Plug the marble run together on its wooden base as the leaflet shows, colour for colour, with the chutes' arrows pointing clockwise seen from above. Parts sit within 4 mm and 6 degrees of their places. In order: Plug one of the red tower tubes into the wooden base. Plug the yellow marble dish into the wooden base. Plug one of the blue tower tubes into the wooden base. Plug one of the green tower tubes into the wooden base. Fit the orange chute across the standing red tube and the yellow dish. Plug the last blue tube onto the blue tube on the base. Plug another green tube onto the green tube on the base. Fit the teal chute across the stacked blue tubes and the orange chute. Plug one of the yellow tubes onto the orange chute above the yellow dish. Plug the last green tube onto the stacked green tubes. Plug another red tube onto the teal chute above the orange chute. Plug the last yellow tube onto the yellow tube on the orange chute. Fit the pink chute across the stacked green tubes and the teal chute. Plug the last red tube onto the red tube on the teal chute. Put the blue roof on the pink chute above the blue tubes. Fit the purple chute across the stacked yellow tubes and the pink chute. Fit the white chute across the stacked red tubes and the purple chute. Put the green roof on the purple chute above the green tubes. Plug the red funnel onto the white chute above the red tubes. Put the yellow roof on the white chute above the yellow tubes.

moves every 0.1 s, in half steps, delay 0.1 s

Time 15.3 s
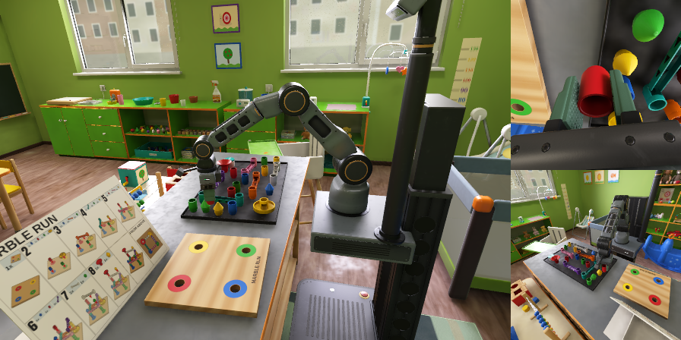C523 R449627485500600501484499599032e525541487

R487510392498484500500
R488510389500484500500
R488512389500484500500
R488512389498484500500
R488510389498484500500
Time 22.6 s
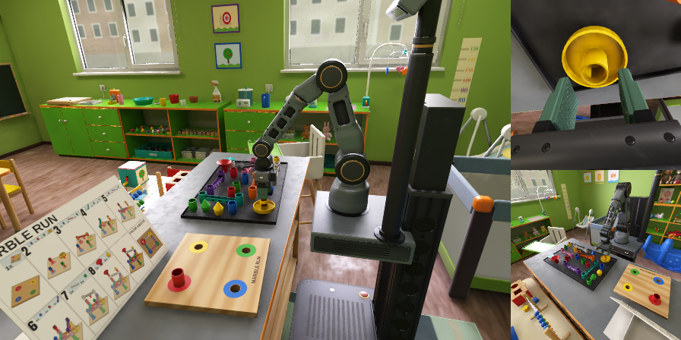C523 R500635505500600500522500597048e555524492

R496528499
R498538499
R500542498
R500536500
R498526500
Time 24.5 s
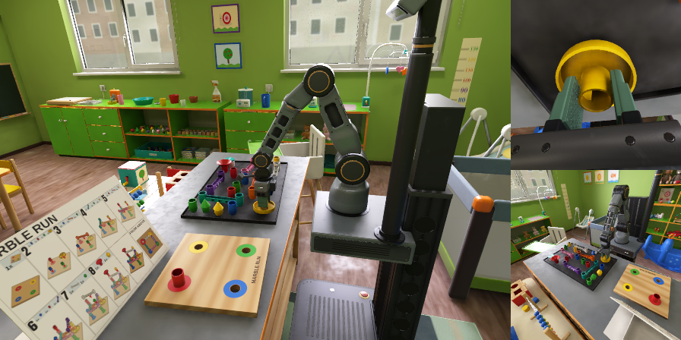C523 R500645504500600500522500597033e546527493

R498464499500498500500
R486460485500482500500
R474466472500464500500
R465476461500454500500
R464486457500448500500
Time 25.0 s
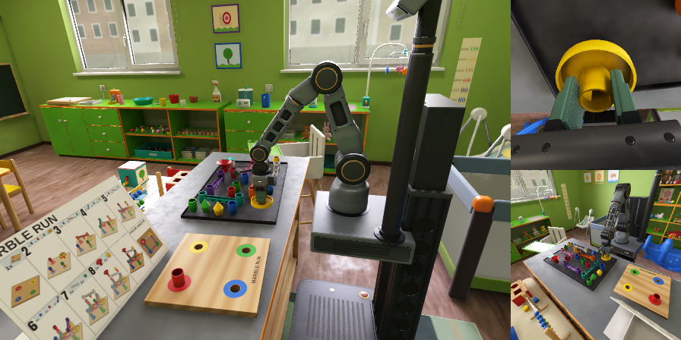C523 R497637501500600500509500600033e551525491

R462494458500446500500
R462496458500446500500
R462498456498446500500
R462498456498448500500
R462500458500448500500
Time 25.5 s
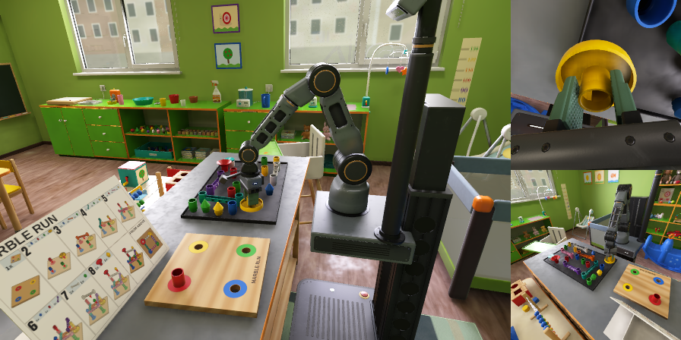C523 R488634491500600500464500593033e547527487

R462500458500446502500
R462502456500446502500
R462502456500448500500
R462502456498448500500
R462502458498446500500
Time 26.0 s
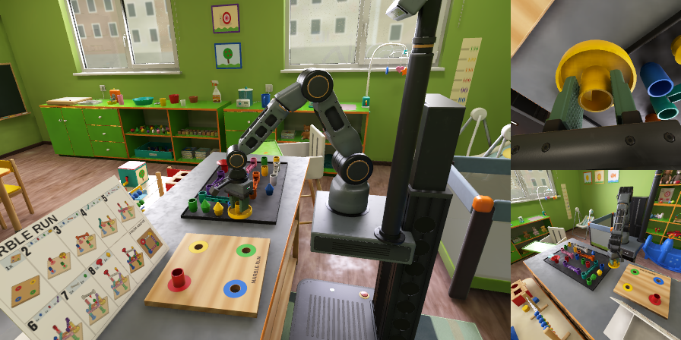C523 R476634477500600501420500559033e539530483

R462500458500446500500
R462500456500446500500
R462502456500446502500
R464502457500446502500
R464502457498448500500
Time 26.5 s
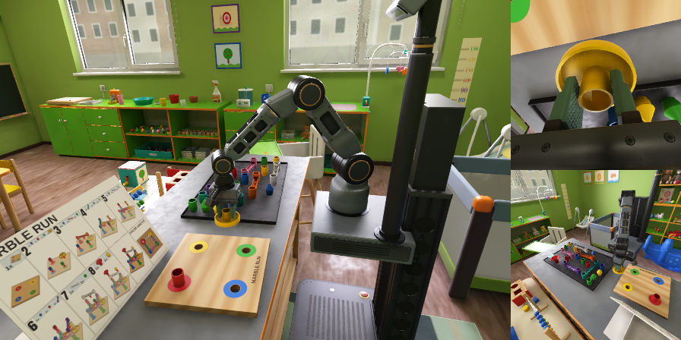C523 R466634465500600500401500512033e532535478

R462502456498448500500
R462502456500446500500
R462502458500446500500
R462504458500446502500
R462504458500446502500
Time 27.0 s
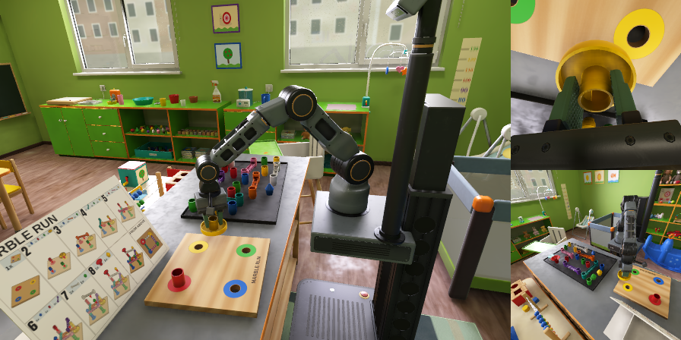C523 R456633455500600500406500466033e525542472

R462504458500448500500
R462506456498448500500
R464508457498448500500
R467508461500450500500
R471510466500458502500
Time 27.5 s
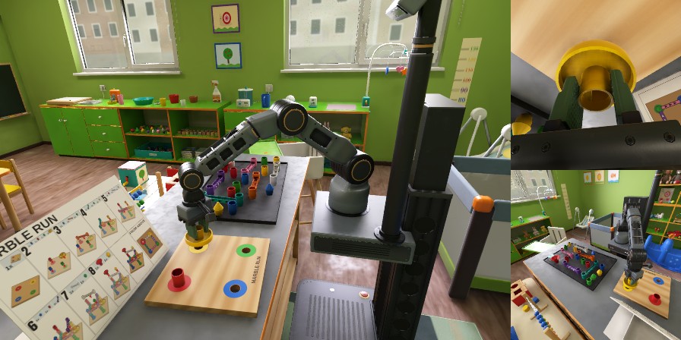C523 R445634442500600500438500421033e518552466

R477512473499466502500
R482516480498480500500
R488518486500494500500
R494514493
hold
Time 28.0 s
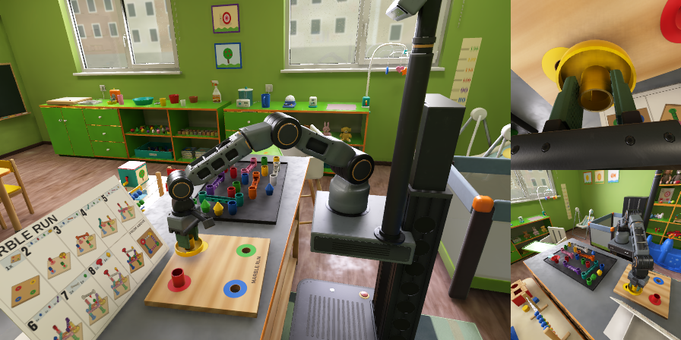C523 R439638435500600500461500408033e513560462

hold
hold
hold
R506504517
R515506533
R519506541
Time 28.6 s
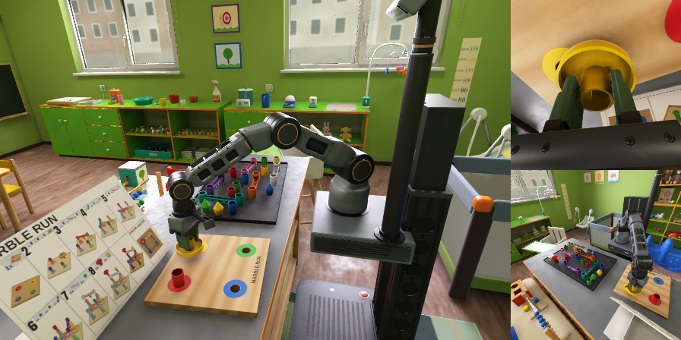C523 R440639437500600500460500408033e513560463

R518506539
R514506531
R510506522
R505510511
R503516503
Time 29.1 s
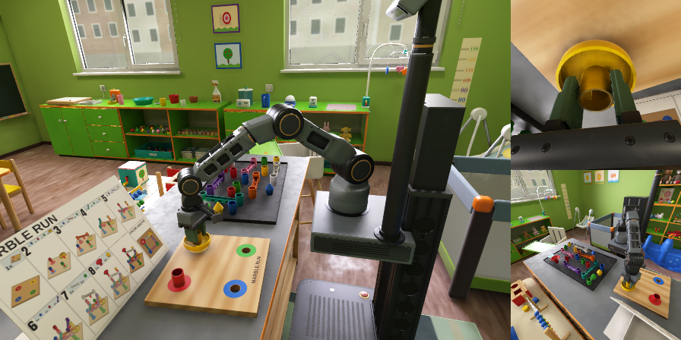C523 R444640445500600500460500408033e516554467

R500514500
R498510500
R500508500
R502508500
R502512500
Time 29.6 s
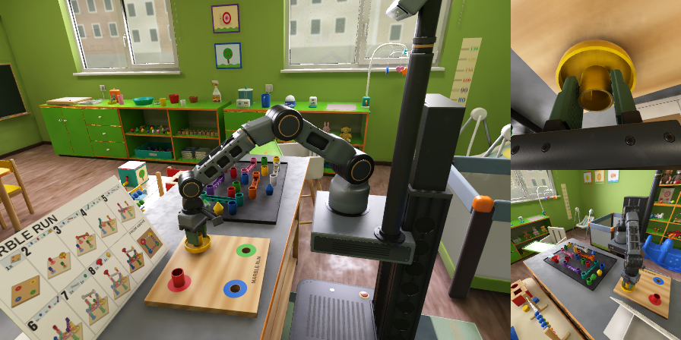C523 R444642445500600500460500408033e515555467

R500514500
R500512500
R498506500
hold
hold
R500502500500500500514
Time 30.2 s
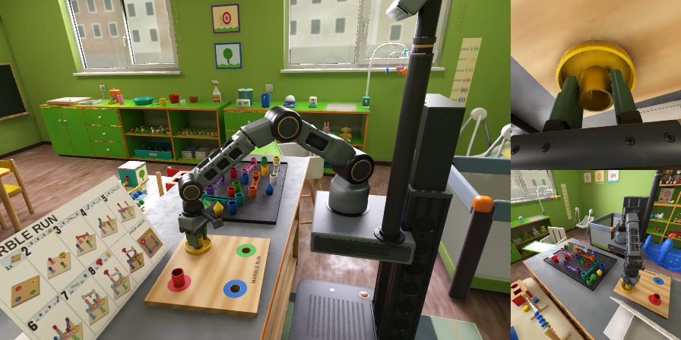C523 R444644445500600500460500408033e514556467

hold
hold
hold
hold
hold
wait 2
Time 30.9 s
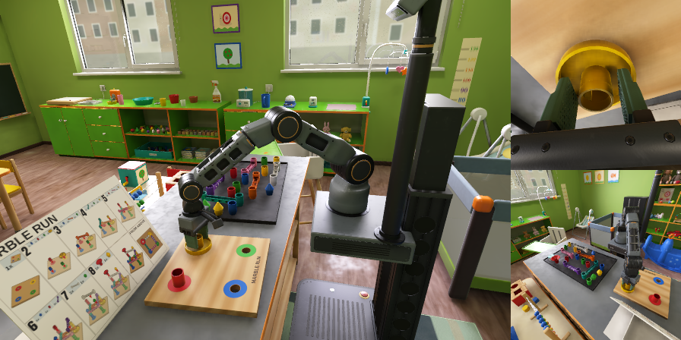C523 R444644445500600500460500408047e514556467

hold
R500482500
R501464506
R512454530
R525456556500502500500
R534466576500504500500
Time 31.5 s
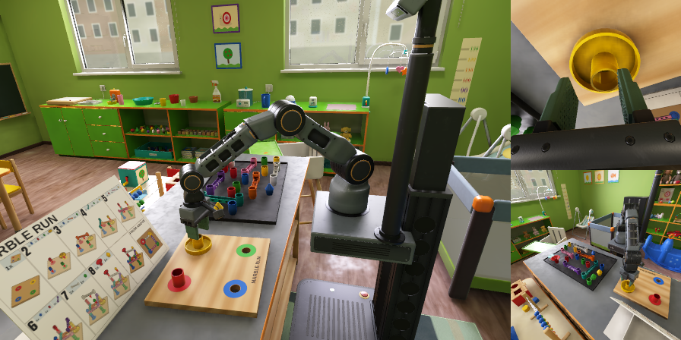C523 R445638448500600500460500408047e517551469

R539480587500504500500
R542490592500504500500
R542494592500504500500
R542496592500504500500
R542500592500504500500
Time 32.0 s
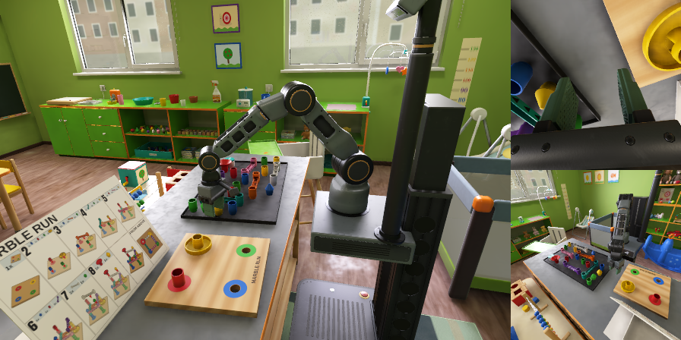C523 R457631473499600500456499410047e527539480

R540502591502504500500
R536504586501504498500
R531508573
R527514557500502500500
R518518537
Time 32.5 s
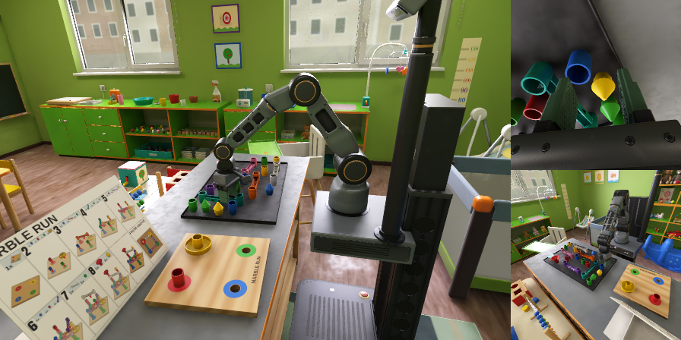C523 R467632496500600499454500411047e533534490

R509520518
R502514508
R500506502
hold
hold
R500516502
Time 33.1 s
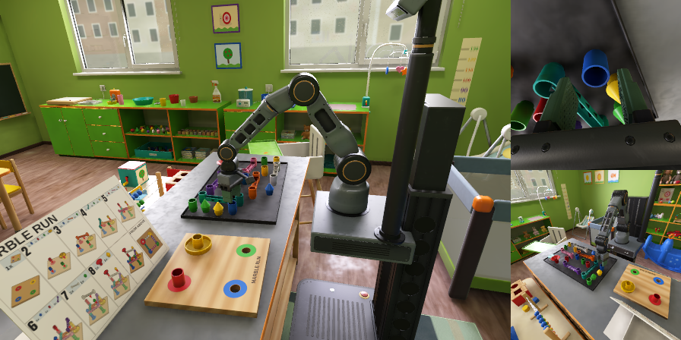C523 R468635500500600500453500412047e534534492

R499530504
R499542502
R500546500
R502540500
R500530500
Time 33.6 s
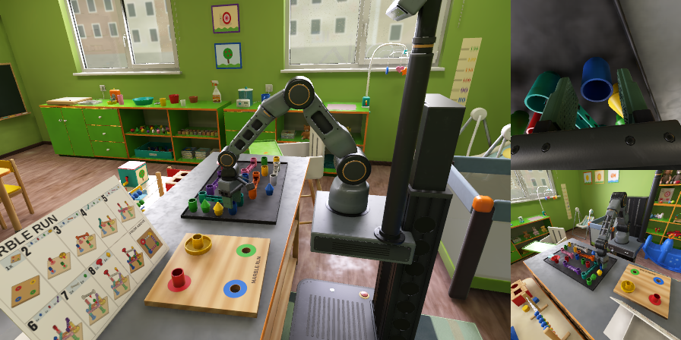C523 R468643500500600500453500412047e529537492

R500518500
hold
hold
R500500500500500500460
R500502500500500500460
R500502500500500500460
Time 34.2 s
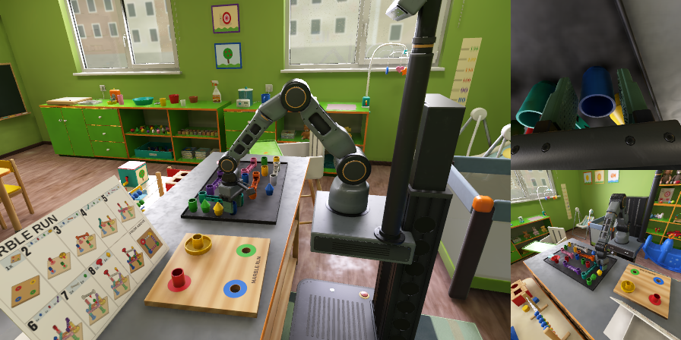C523 R468647500500600500453500412047e527539493

hold
hold
R500502500500500500460
hold
hold
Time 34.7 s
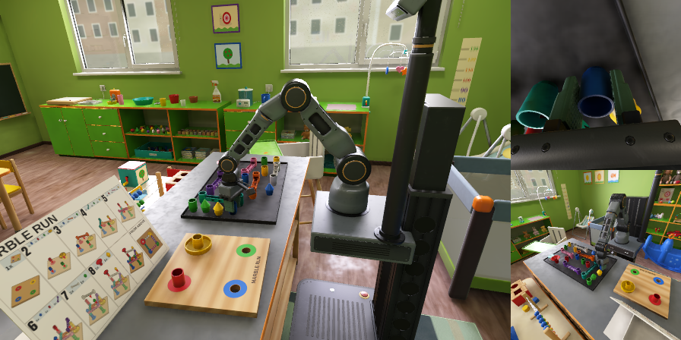C523 R468647500500600500453500412033e527539493

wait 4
R500482500
R500462494500502500500
R503454464500512500500
R505460431500524500500
R505472408500532500500
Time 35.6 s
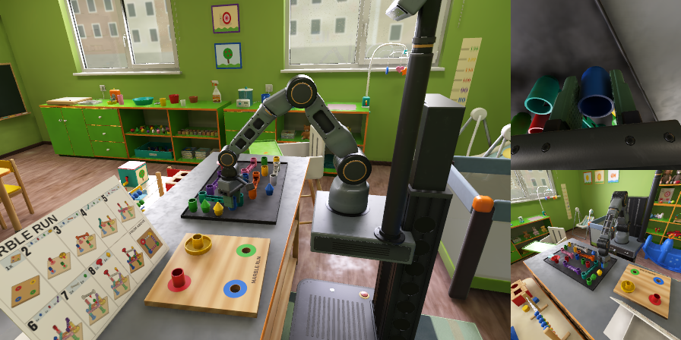C523 R469639495500600500448500415033e531535491

R506486395500536498500
R507494391500536498500
R507498391500536500500
R508500393498538500500
R508502393498538500500
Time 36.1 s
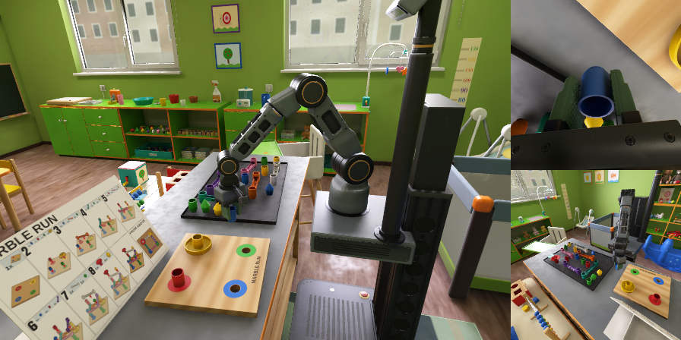C523 R470635469500600501425500434033e535533479

R508502393498536499500
R508502393498536499500
R508502393500538500500
R508502393500538500500
R508504393498536500500
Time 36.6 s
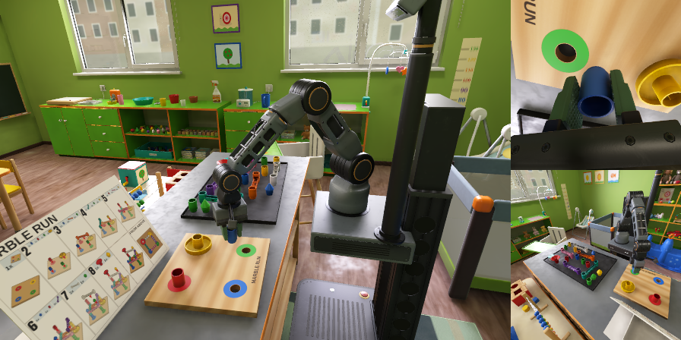C523 R473635440500600501406500465033e534536467

R508504393498536500500
R508506395500536500500
R508510401500536498500
R505514416498530499500
R505516431498524500500
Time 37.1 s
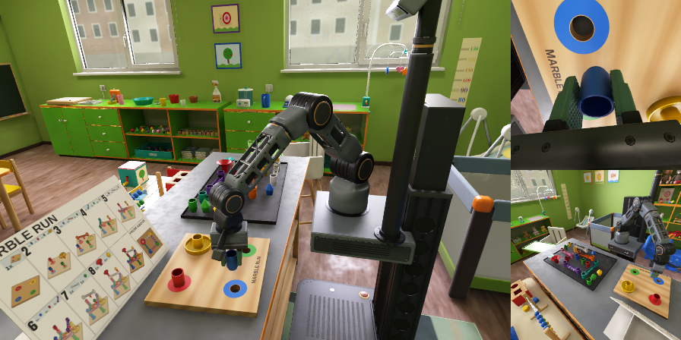C523 R475636408500600501400500501033e533544453

R503518454
R502520477500504500500
R500514492
hold
hold
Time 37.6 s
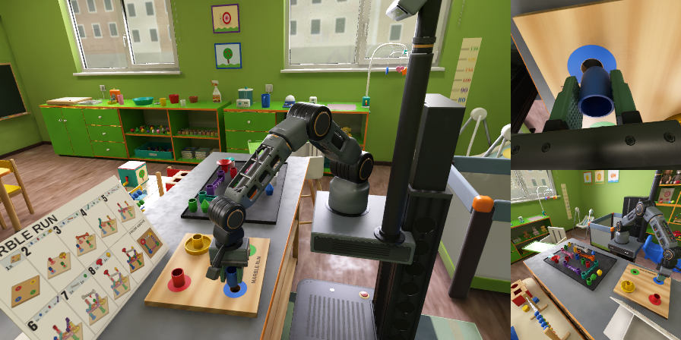C523 R476640399500600500400500509033e531549447

hold
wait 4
R504508499
R508514498
R508518498
R504518501
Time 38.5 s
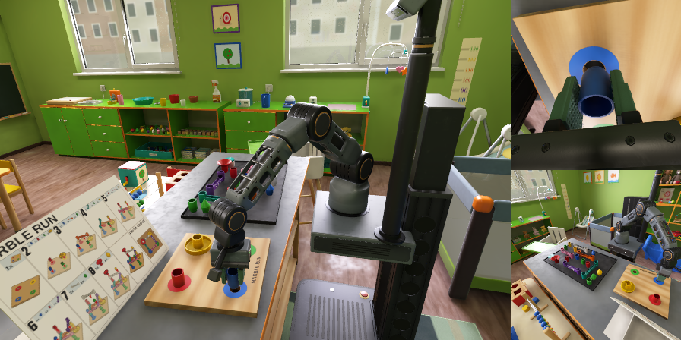C523 R477641399500600500400500509033e531549447

R500514502
R499510502
R500508500
R500510498
R500514498
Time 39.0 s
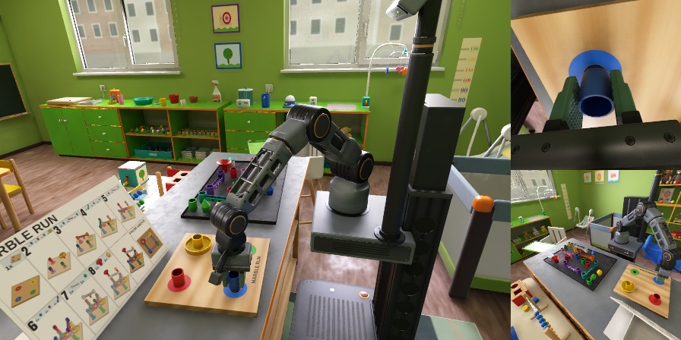C523 R477644399500600500400500509033e531550446

R500520500
hold
R500504502
hold
hold
R500502500500500500515
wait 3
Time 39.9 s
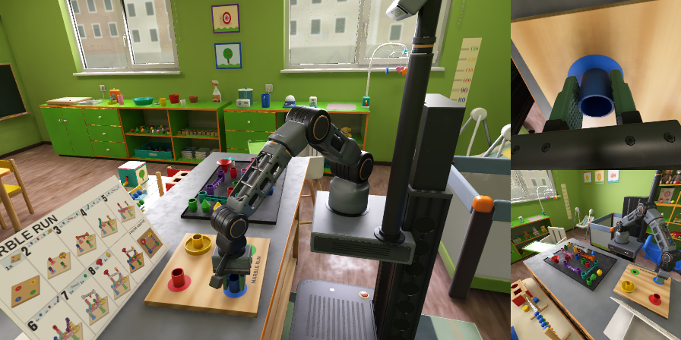C523 R477646399500600500400500509033e530551445

hold
hold
hold
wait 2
R498482500
R497460505500502500500
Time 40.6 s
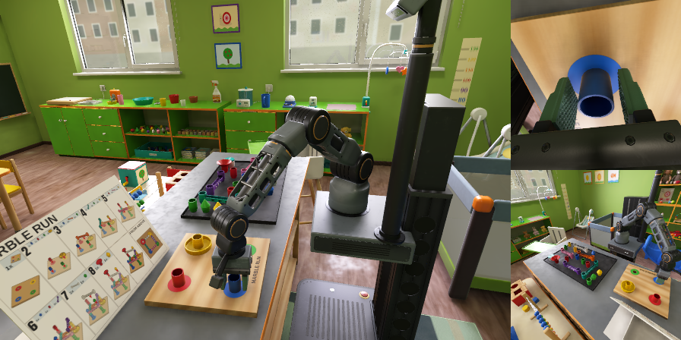C523 R477646399500600500400500509048e530551445

R489446523500508500500
R479446547500516500500
R466458571500526500500
R462478586500532500500
R458492593500534500500
